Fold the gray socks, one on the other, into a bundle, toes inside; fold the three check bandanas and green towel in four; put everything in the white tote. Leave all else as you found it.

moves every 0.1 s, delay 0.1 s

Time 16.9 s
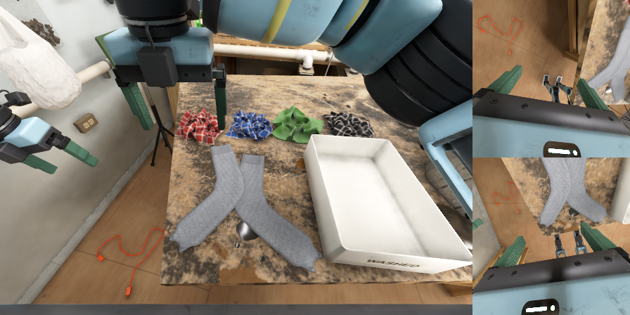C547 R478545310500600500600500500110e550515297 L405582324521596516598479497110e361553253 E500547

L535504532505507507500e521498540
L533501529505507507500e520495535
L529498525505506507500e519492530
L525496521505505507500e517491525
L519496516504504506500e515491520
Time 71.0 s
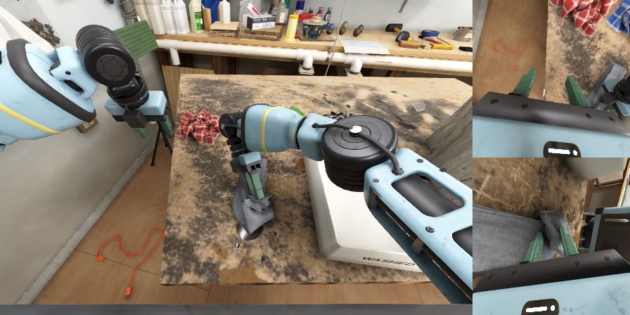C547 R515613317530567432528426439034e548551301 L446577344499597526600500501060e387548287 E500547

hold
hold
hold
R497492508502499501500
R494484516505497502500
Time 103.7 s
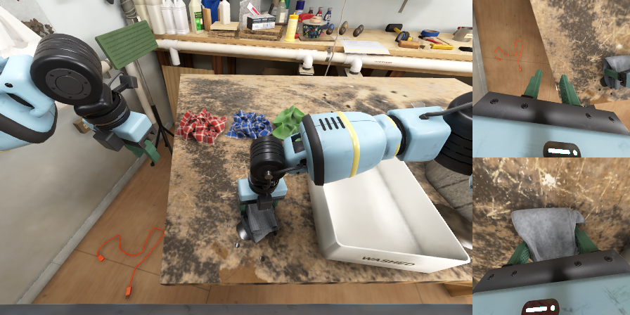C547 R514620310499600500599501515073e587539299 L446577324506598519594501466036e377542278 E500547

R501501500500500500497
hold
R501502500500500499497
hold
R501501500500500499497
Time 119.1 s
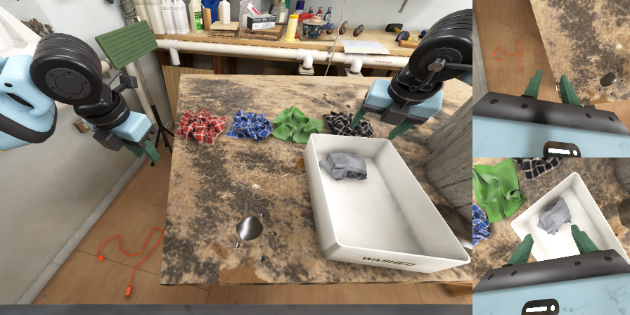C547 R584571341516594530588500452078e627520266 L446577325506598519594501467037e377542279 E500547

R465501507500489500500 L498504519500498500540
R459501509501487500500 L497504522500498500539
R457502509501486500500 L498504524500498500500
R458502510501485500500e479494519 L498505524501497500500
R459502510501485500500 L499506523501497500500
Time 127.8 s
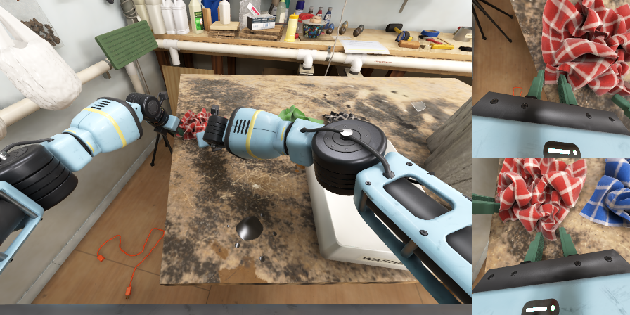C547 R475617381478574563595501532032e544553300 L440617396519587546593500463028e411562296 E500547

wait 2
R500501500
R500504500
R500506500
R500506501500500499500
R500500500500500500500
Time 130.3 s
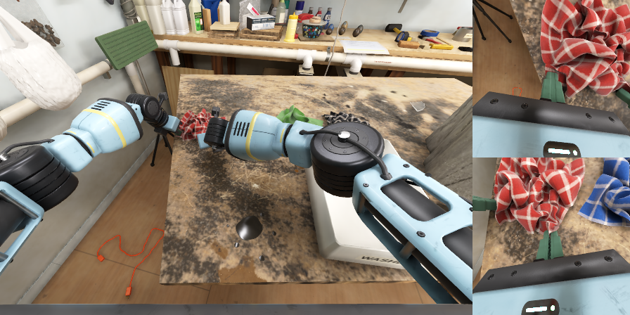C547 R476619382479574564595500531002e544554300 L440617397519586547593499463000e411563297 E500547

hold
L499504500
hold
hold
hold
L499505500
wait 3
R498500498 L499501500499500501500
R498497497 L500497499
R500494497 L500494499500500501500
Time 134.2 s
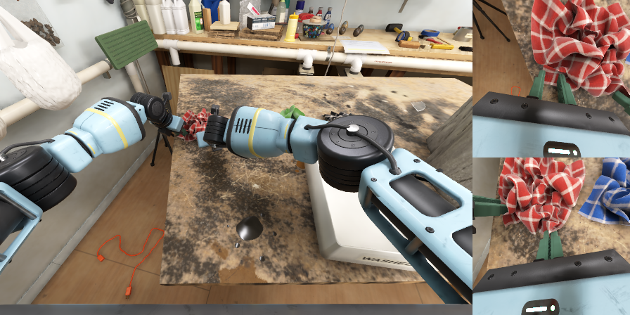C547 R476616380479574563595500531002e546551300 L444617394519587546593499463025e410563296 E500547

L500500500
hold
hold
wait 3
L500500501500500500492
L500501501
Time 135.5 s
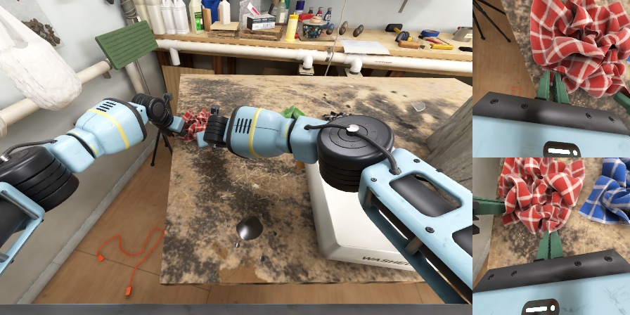C547 R476616380479574564595500531002e546551301 L444617395519586547593500463004e410563296 E500547

L499505500499499500497
hold
hold
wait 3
L499504499
hold
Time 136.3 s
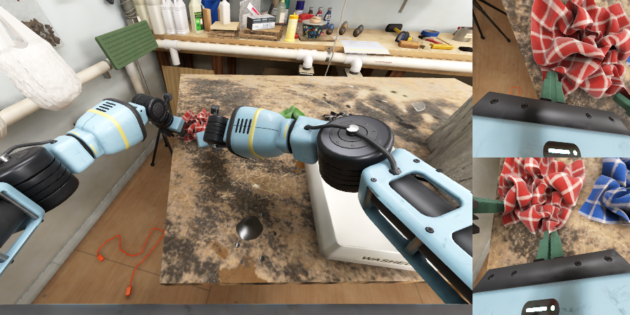C547 R476616380479574564595500531002e546551300 L444617395519586547593500464000e410563296 E500547

hold
L500505500
hold
hold
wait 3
R502494497
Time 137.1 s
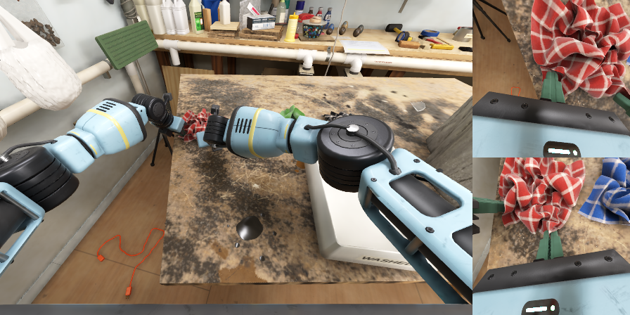C547 R476616380479574564595500531002e546551301 L444617395519586547593500464000e411563296 E500547

R505488494499499500500
R508482491498498499500
R509482487498498499500
R511486485498498499500
R512492485497497499500
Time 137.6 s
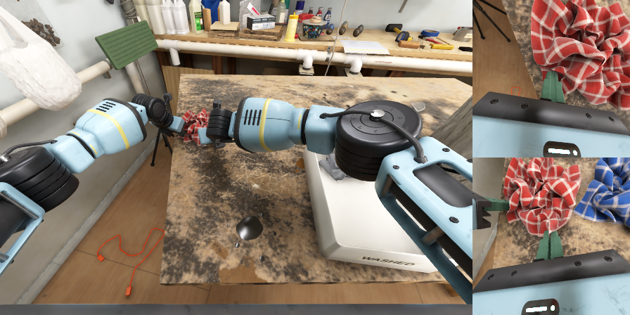C547 R479609374478576562594500533002e555543302 L444617395519586547593500464000e411563296 E500547

R512497484496496498500
R512500482495496498500
R513501481495496498500
R513500481495496498500
R514501480495496498500
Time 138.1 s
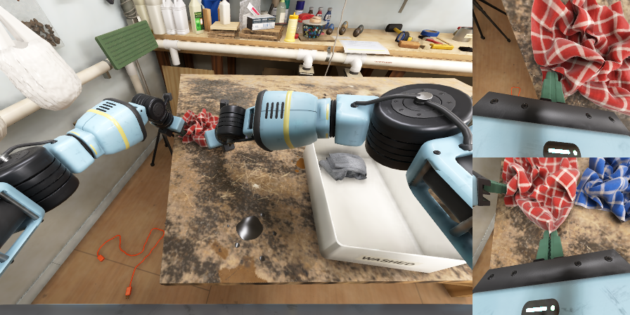C547 R486607365477581554592500540002e566538302 L444617395519586547593500464000e411563296 E500547

R515501479496496498500
R516501478496497498500
R515502477495497498500
R512502481496497498500
R509501487497497498500
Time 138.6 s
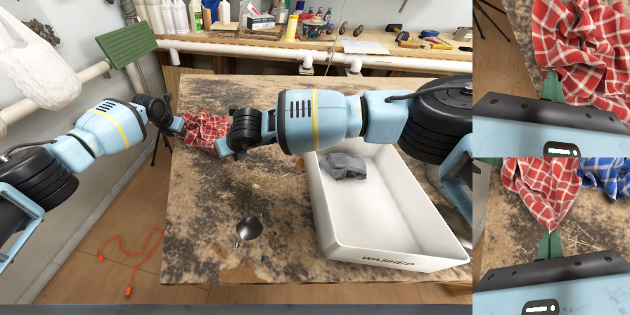C547 R494607353476585546589500546002e576535301 L444617395519586547593500464000e410563296 E500547

R505500493
hold
hold
hold
R500501501
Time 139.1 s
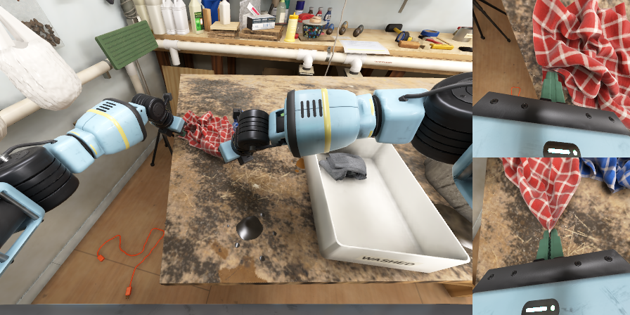C547 R496607350477587544588500547002e578535301 L444617395519586547593500464000e411563296 E500547

hold
R500502502
hold
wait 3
R501500500
R503500498
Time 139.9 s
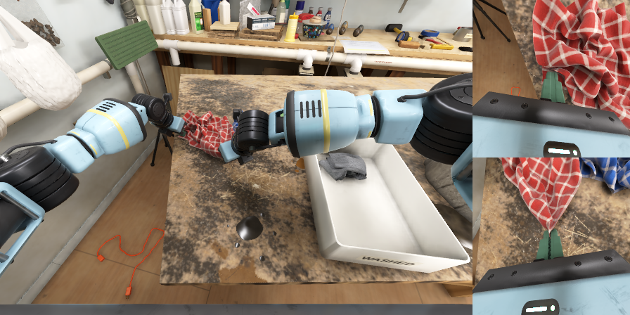C547 R496608350477587544588500547002e578535301 L444617395519586547593500464000e411563296 E500547

R504501497499500500500
R504501496
R504501496
R505501497499500499500
R505501497
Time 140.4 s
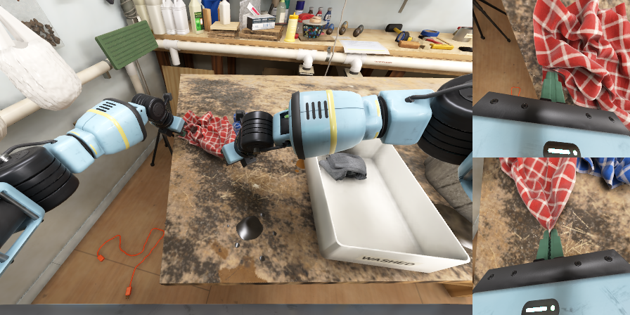C547 R498608348477587543588500547002e580535300 L444617395519586547593500464000e411563296 E500547

R504501497
R504501497499500500500
R505501497
R505501496499500499500
R504501496
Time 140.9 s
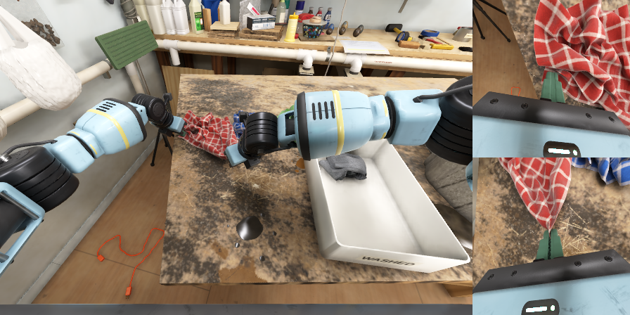C547 R501608346478588542588500547002e582534300 L444617395519586547593500464000e410563296 E500547

R504501497
R505501497499500500500
R505501497
R504500497
R504500497499500499500
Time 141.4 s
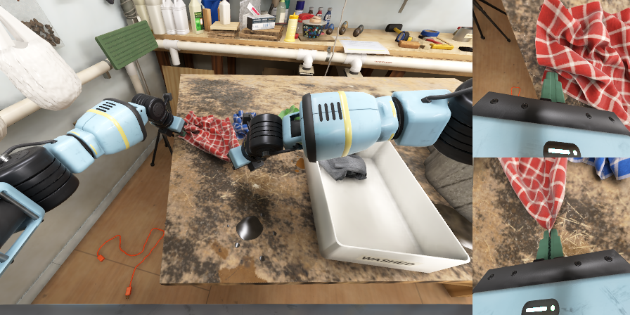C547 R503608344478588541588500547002e585534299 L444617395519586547593500464000e411563296 E500547

R504501496
R504501496
R505501497499499500500
R505501497
R505501496499500499500
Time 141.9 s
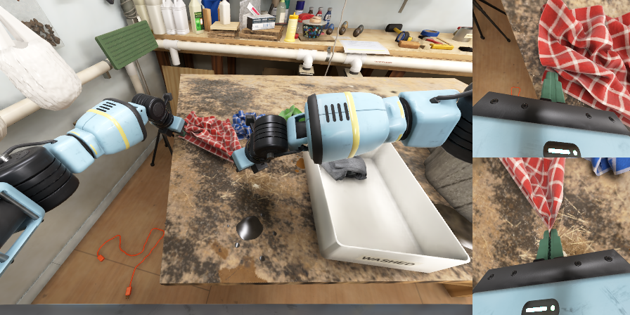C547 R506609342478589540588500548002e587533298 L444617395519586547593499464000e411563296 E500547

R505501496
R498500502500500500500 L500501501500500500500
hold
hold
L499501500
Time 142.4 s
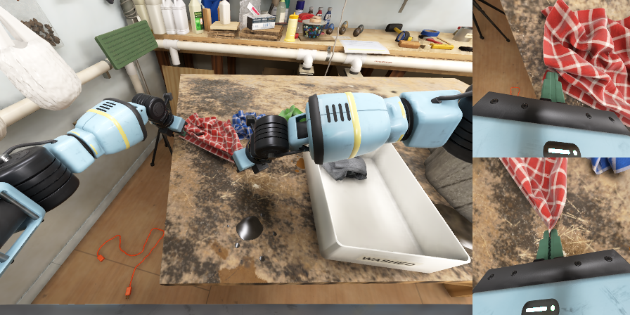C547 R506609342479589540588500547002e587533298 L445617395519586547593499464000e411563296 E500547

hold
hold
R498505502 L501493497500503501540
R496510504 L502486494500506501540
R494511505 L504486492499509501539
R494509504 L505494491498511501500
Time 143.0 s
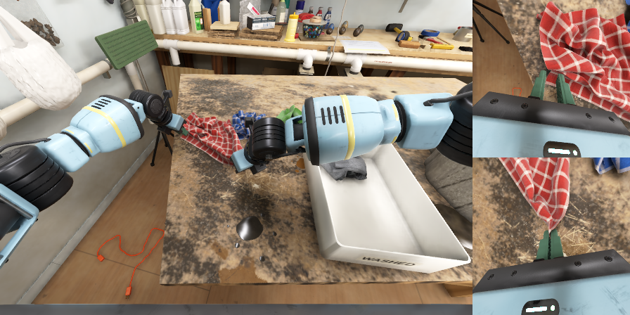C547 R504612343479589540588500547002e585535299 L445613393521587545590500456036e408562296 E500547

R495507503 L506498492498512501500
R496504502 L505499494498512501500
R498502502 L503499495499510501500
L502500497499507500500
R500501500 L501501499499504500500
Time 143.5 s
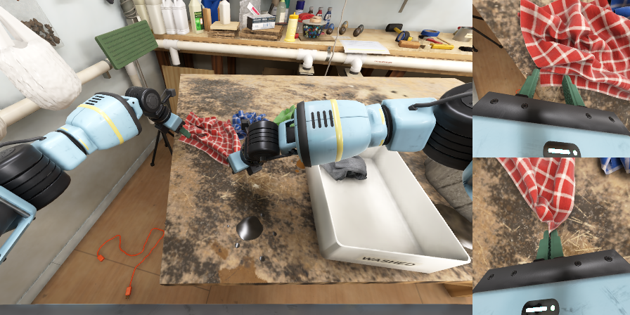C547 R502614344479589540588500547002e583537300 L447612390528588538580500440047e408561296 E500547

hold
L500500500
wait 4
R500499499
hold
hold
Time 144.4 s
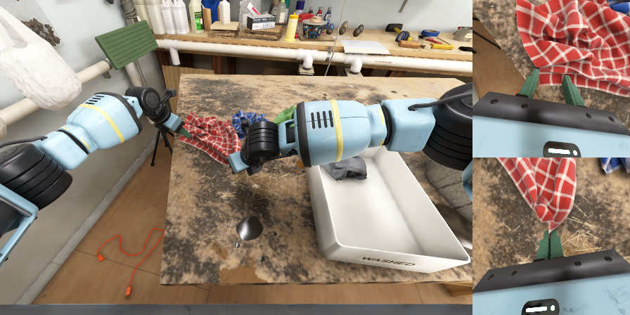C547 R502614344478589540588500547002e583537300 L448612389528589537579500439047e409561296 E500547

hold
L501503497500496500500
L503506493500491500500
L504507492500489499500
L504506493501490499500
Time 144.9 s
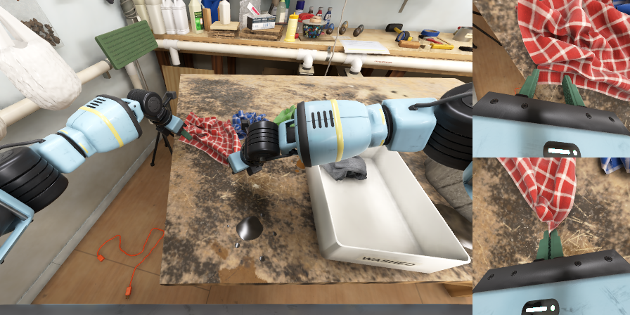C547 R502614344479589540588500547002e583537300 L448614387525588540585500448047e406563294 E500547

L502504496
L501502498
hold
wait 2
L500502500
L500504500
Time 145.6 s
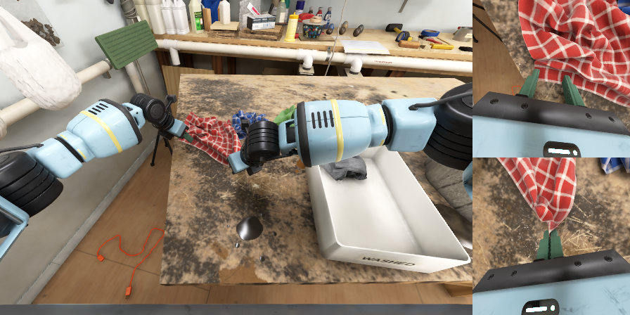C547 R502614344479589540588500547002e583537300 L449615386523588542588500452047e404564293 E500547

L500505500499499500500
L500505500
L501504500
L500504500
L500500500
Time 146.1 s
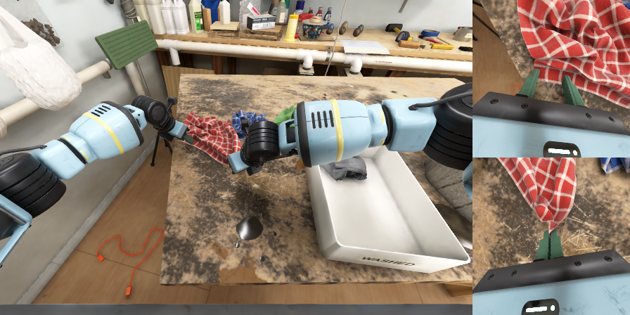C547 R502614344479589540588500547002e583537300 L449617386523588541588500452047e405565294 E500547

hold
hold
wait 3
L500501500500500500492
L500502500
L500503500500500500492
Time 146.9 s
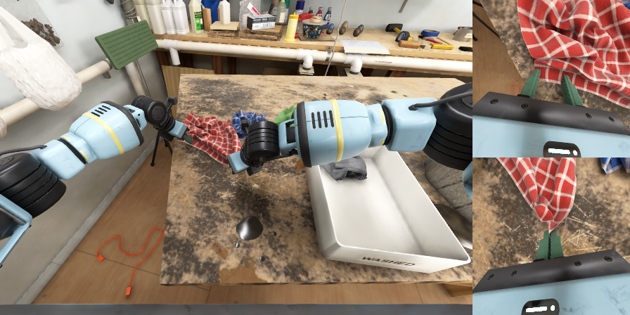C547 R502614344479589540588500547002e583537300 L449617386523588541588500452039e405565294 E500547

L500504500500500500492
L500505500500500500492
L500505500499500500492
L500504500499500501492
L500504500499500501492
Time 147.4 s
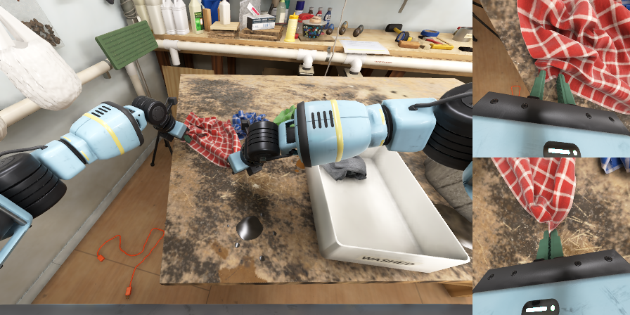C547 R502614344479589540588500547002e583537300 L449617387522588541588500452020e405565294 E500547

L500505499500500500492
L499504500500500500493
hold
L499505500499500500497
hold
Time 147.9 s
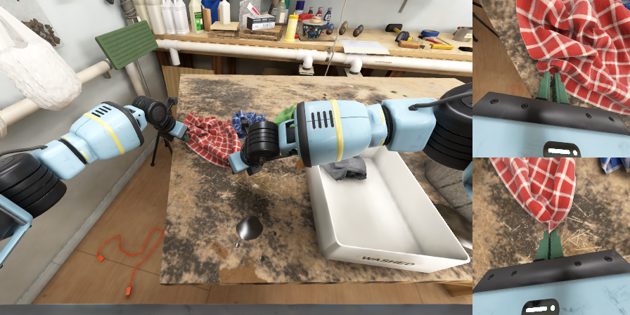C547 R502614344479589540588500547002e583537300 L449617386523588541588500452005e405565294 E500547

hold
L499504500
L499504500500500501497
L499505500
hold
L499504500499500500500
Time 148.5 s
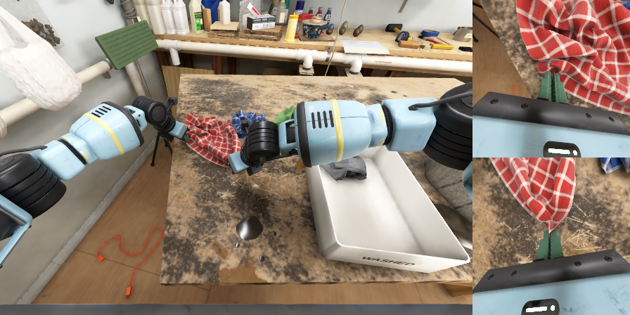C547 R502614344479589540588500547002e583537300 L449617386522588542588500452005e405565294 E500547

hold
L499505500
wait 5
R500495496500501500500 L499497495499499501500
R500489491500503500500 L498489489499498501500
R501482487500504500500 L498478485500498500500
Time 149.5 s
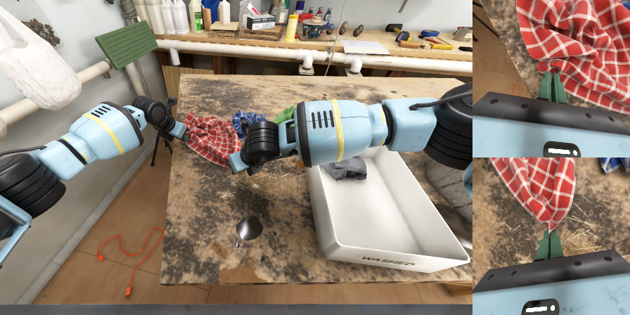C547 R502613343479589540588500547002e583536299 L449617385522588541588500453004e404565293 E500547

R502478484500505500500 L499472482500497500500
R502477484500505500500 L499470480499497500500
R503477486500505500500 L500471480499497500497
R504477489500504500500 L500471480500496500500
R505476490500503500500 L501472479500496500500e486486494
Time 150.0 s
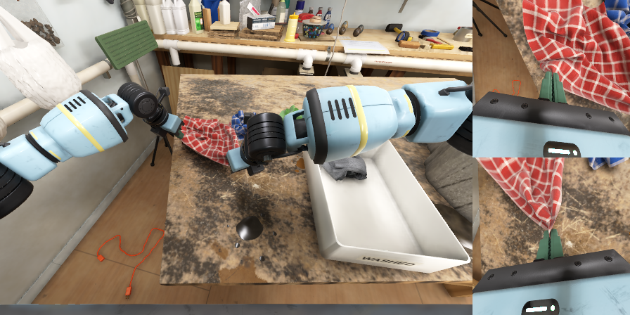C547 R504600335482589542592500538002e586528297 L448601375519589542591500458002e392559289 E500547

R508474490500502500500 L502472479499496500500
R511474489500502499500 L504472479499495500500
R513474491500502500500 L506473479500495500500
R514474491499502500500 L507472479500496500500
R517474492499502500500e516484488 L507472479499496500500
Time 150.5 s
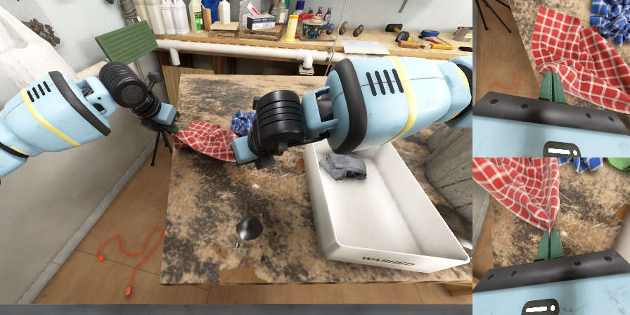C547 R509586330484589543594500534002e593520293 L450586363515588544594500466002e387552286 E500547

R517473492500502500500e515483487 L508473479499495500500
R517473493500502500500e516484486 L508473479500495500500
R518472494500502500500e516487486 L508472479500496500500
R517472495500502500500 L508472480500496500500
R516472497500502499500 L509472481500495500500
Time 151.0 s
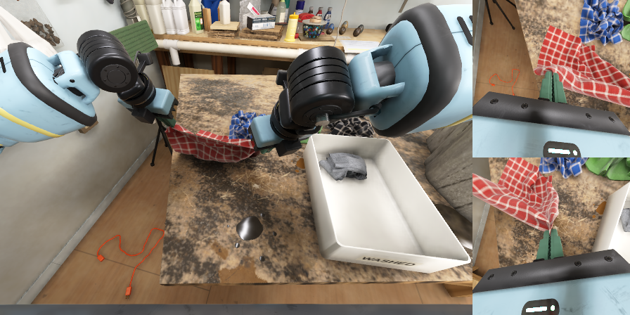C547 R518571326486589543595500531002e602512285 L454571352512588545597500474002e387545287 E500547

R515472498500503499500 L509472481499495500500e504482503
R513471499500503500500 L508471482499496500500
R512471500 L507471482500497500500
R511471500500502500500 L507470483500497500500
R511470500500503500500 L507470484500497500500
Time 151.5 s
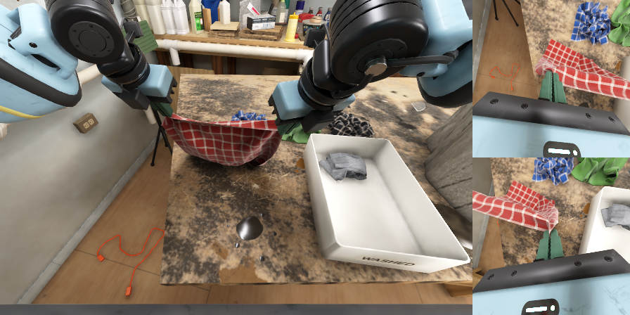C547 R526556325488589544596500527002e607507279 L459556342509588546598500481002e390536288 E500547

R510470500501503500500e503487489 L507470484500497500500
R510470500501503500500e503487489 L508470484500497500500e506471499
R510470500e502489490 L508469484500497500500e506466497
R510469500500502500500e502494494 L507468485499497500500e506464494
R509469500500503500500e500495496 L507469486499497501500e506463492
